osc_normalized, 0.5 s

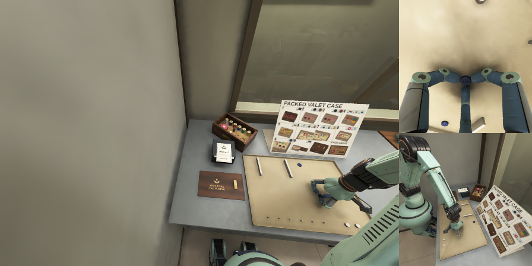R 289 -328 3, 0 1 -100, -5 100 1, 24, tips 0 -20 132, 17 10 132, -18 10 132. Base. Camera 51 217 665, 66 6 -75, 9 -100 0

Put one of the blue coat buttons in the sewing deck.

[-0.001, 0.000, 0.000, 0.000, 0.000, 0.000, 0.98, 0.000, 0.021, 0.000, -0.031, -0.019, -0.006, 0.023, -0.018, -0.006, 0.000, 0.000, 0.000]
